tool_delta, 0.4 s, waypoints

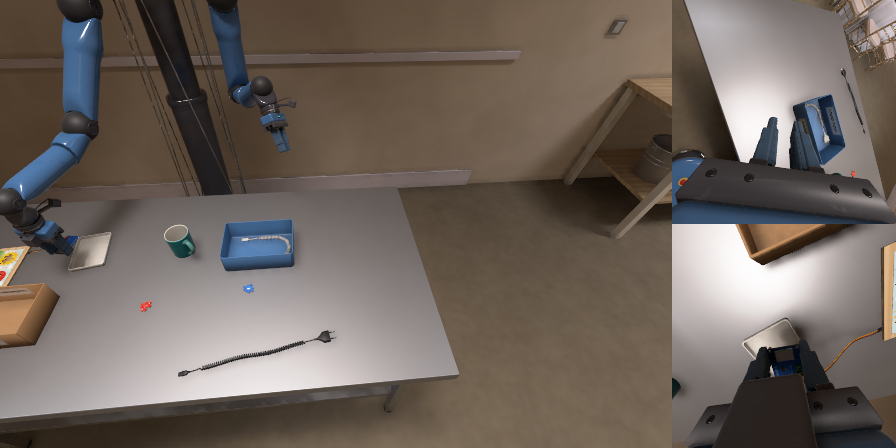R -874 842 643, -1 100 6, -100 -1 6, 43. L -177 691 1007, 34 76 -55, -38 -42 -82, 20. Base. Camera 941, 1 74 68, 100 -2 0

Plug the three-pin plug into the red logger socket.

R500500500500500500490 L500500500 B500500500
